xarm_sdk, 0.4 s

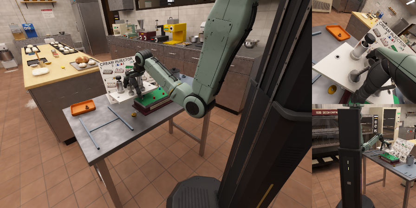R 501 -301 130, 3 -3 -100, 75 -66 4, 115, tips 20 -17 145, 27 133 144, 6 132 146, -16 132 143. Base. Camera 211 472 535, 16 -83 -53, -99 -15 -6
arm.set_servo_cartesian([500.6, -300.5, 129.6, 177.8, 0.1, 48.6])
arm.set_gripper_position(850)
arm.move_thumb(19.5, -16.9, 145.0)
arm.move_index(27.1, 132.9, 144.4)
arm.move_middle(5.6, 132.4, 146.3)
arm.move_ring(-16.2, 132.2, 143.0)
base.move(0.0, 0.0, 0.0)

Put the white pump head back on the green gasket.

arm.set_servo_cartesian([438.5, -344.3, 134.4, 177.6, 0.5, 48.5])
arm.move_thumb(15.4, 16.2, 149.0)
arm.move_index(26.5, 110.0, 150.3)
arm.move_middle(6.4, 119.5, 148.1)
arm.move_ring(-15.2, 118.1, 147.1)
